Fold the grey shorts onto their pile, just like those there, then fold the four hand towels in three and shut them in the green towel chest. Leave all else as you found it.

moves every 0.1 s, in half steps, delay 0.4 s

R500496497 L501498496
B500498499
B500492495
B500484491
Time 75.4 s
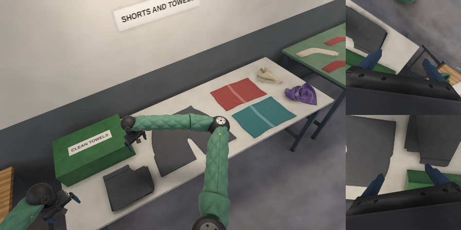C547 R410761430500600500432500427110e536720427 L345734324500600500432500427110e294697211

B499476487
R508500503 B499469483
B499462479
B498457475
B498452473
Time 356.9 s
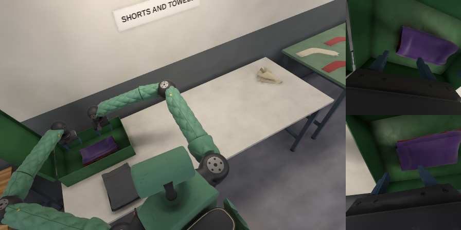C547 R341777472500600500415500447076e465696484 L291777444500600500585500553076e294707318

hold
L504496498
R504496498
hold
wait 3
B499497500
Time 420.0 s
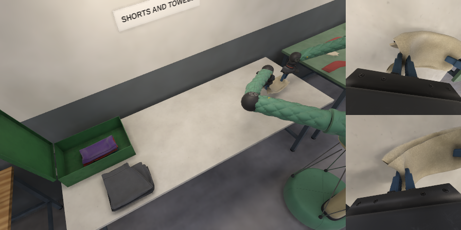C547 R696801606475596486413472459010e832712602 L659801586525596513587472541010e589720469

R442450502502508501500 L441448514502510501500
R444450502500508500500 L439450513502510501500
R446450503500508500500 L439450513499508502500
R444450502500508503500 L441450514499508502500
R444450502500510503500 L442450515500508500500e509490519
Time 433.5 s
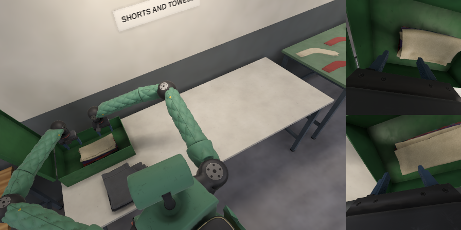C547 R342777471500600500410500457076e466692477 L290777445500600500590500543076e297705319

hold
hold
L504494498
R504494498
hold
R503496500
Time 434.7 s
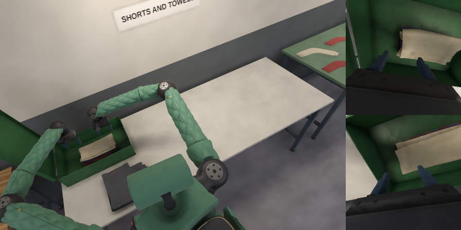C547 R342776471500600500410500457076e466692477 L290777445500600500590500543076e297704318

R518408489496494509495 L512550501500498500500
R518408489493496510493 L509552501502496501497
R516408485491494513500e526486504 L509552501502496501500
R517410483488494516496 L509550501e507530527
R518408479489494519500 L507536500500498500500
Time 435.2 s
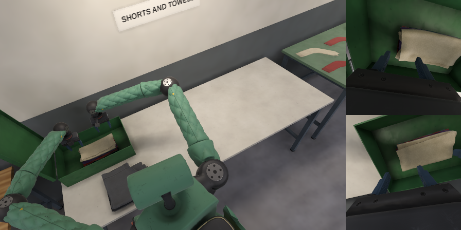C547 R344763470495600498411495455070e471686478 L292785445500600500590500544068e297708320

R520406480489494519496 L506522499
R520406480487494518500 L506516499
R517406480487494518497e527502507 L503516500
R517410480487494518500e525502506 L502516501
R517410480487494518496e523504506 L503516500
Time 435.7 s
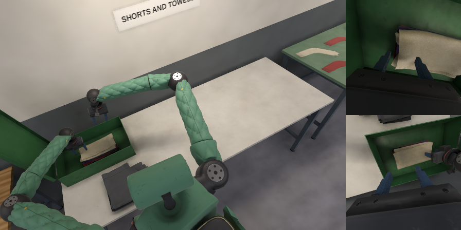C547 R348736465480597488416476451058e487679481 L293798446500600500588500547065e297714321

R519406481486494519500e523506506 L503518500
R518404479486494519496 L503516500500500500490
R520406480487494518500 L506508499
R518406479489494519496 L507500500500500500480
R518408479489494519500e512506504 L509498501
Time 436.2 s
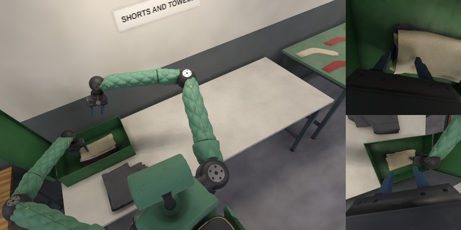C547 R352711459465590475425457451051e498677482 L293804446500600500588500547065e297716322

R520404480486494519496e510504503 L510498503500500500491
R520404480487494518500e505508504 L510496503
R519410481487494518500e502510504 L509496504500500500490
R513432485491494513500 L509496504
R508458489494496508500 L510498503500500500490
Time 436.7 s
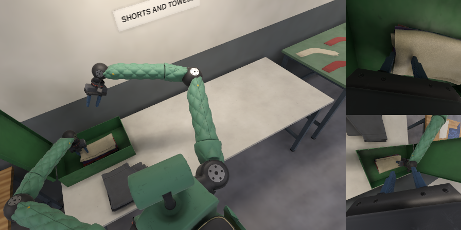C547 R356689455453581464435441452039e504676483 L294805446500600500588500547037e297717323

R503480492496498505500 L510498503
R502492497 L510496503500500500491
L510496503
L510496503500500500494
L509496501500500500494
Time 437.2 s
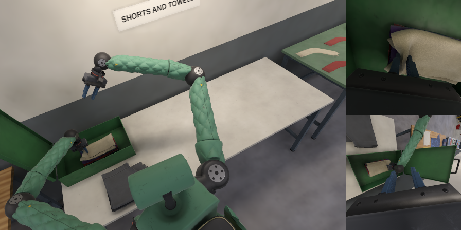C547 R359671451445571455445429455039e508676483 L297805448500600500588500547017e298717325

L507496500502500501495
L504496501502500501495
L503496500500500500495
L503494500498500503500
L501490498497500508500
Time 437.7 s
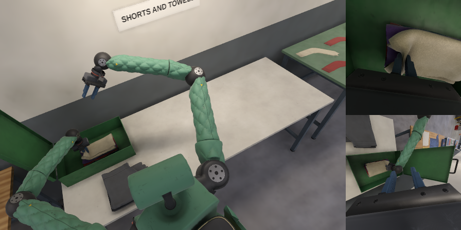C547 R360671451445571455445429455039e508676483 L299805449500600500588500547010e298717325

L501480498492500514500
L501472498489500519500
L501468498489500522500
L500468497488500523500
L500468497487500525500
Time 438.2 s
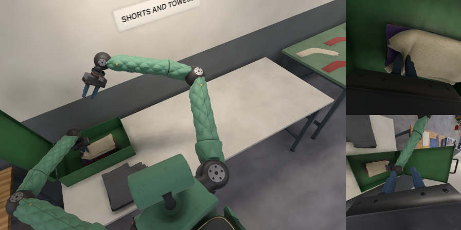C547 R359671451445571455445429455039e508676483 L299804449496600498588504547010e298716326

L500468497488500523500
L500476497491500519500
L500484497495500511500
L500492497496500505500
hold
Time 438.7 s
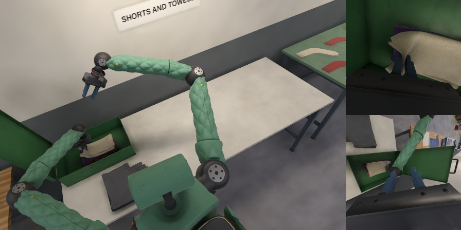C547 R360671451445571455445429455039e508676483 L298797449476596487585527545010e302708333

L501496498499500502500
hold
hold
hold
R501498496 L500496497
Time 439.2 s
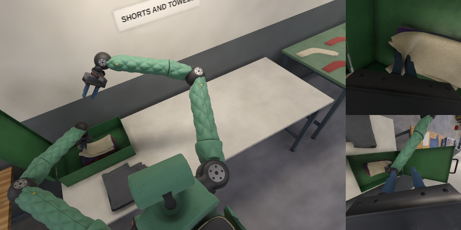C547 R360671451445571455445429455039e508676483 L298794449470594484583534544010e304704336

L498498496
hold
hold
hold
L490492493500500500540
L482488487500500500540
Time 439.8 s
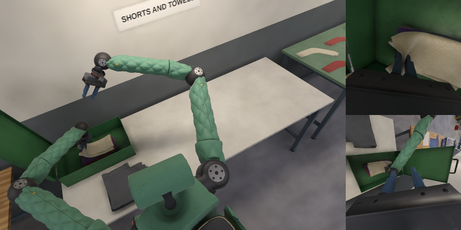C547 R360671451445571455445429455039e508676483 L298794449470594484583534544010e304704336

L477486484502500501540
L479488485502500501536
L484490488
L489492492
L492494494
L495494496e507504517
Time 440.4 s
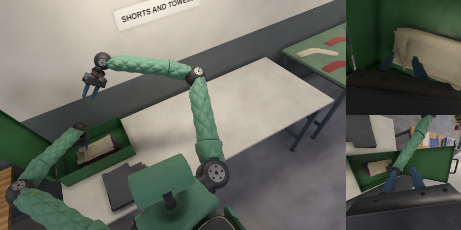C547 R360671451445571455445429455039e508676483 L294793446470594484583534544050e302704332

L498488496501500496500
L500478497504500491500
L500466497510500483500
R501496496 L500452497514500473500
L499446494515500469500
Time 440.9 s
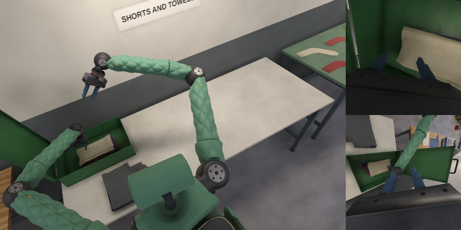C547 R359672451445571455445429455039e508676483 L291792445470594484583534544076e302703331

L498448496515500469500
L501462498512500477500
L501476498508500486500
L503488500
hold
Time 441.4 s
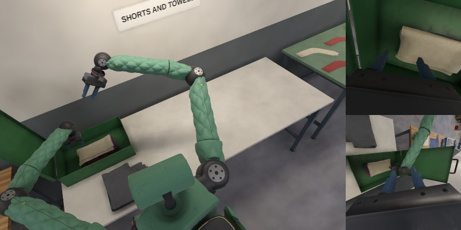C547 R359671451445571455445429455039e508676483 L291781445491599495588510546076e298703321

hold
hold
L508490486
L516482472
L529468447
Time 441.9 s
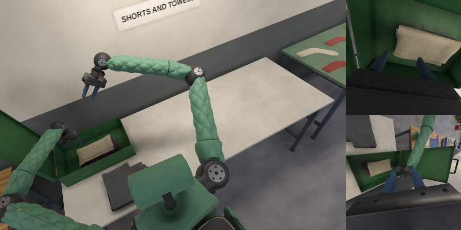C547 R359672451445571455445429455039e508676483 L291777445500600500588500547076e297704318

L540460425
L544456416e489484440
L545460414e492482440
L550470415
L552482414
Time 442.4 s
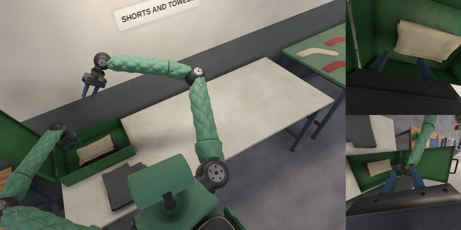C547 R359672451445571455445429455039e508676483 L294774439500600500588500547076e295702312

L555484414
L555484411
L556484410e499500440
L556484412e501498441
L556484412e502502442
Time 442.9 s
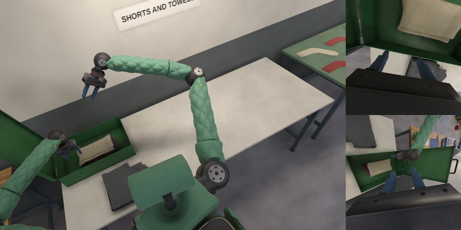C547 R359671451445571455445429455039e508676483 L308765414499600501588500547076e292698286

L556486412e502510440
L556486412e505508442
L555486414
L553486413
L556484412
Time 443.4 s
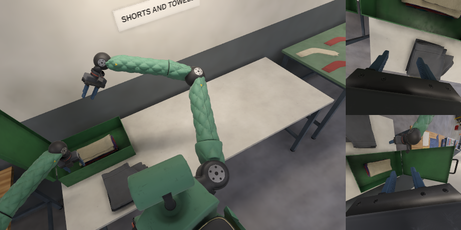C547 R359671451445571455445429455039e508676483 L322761390499600501588500547076e293698265

L556484412e512510439
L554486416e514506441
L541488436
L527492460
L515496483
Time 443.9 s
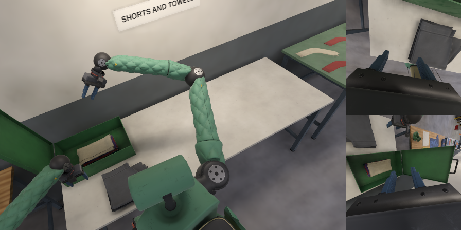C547 R359671451445571455445429455039e508676483 L336758367500600501588500547076e296701245

hold
hold
L503496500500498500500
hold
hold
